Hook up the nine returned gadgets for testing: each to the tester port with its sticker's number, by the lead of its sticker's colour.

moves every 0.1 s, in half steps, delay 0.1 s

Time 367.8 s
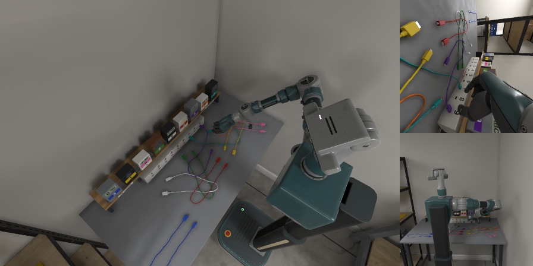C556 R528753426439568540445500417019t515523624i515570625m506543574r490540566l479539559e634670425

hold
B501501500
B507507499
B518516498
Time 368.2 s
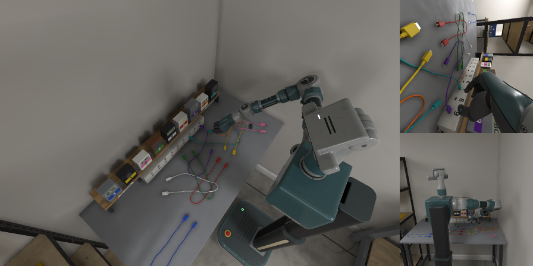C556 R528754427439569539445499416019t515523624i515570625m506543574r490540566l479539559e633670425

B528525498
B531527499
B525522499
B513511499
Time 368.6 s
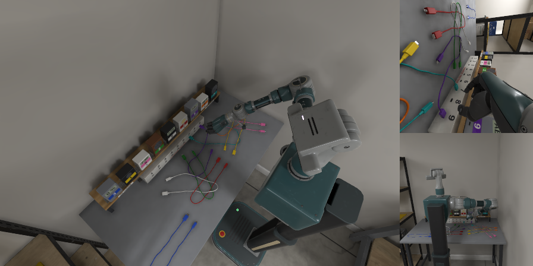C556 R512754425439569540445500416019t515523624i515570625m506543574r490540566l479539559e617670424

hold
hold
hold
hold
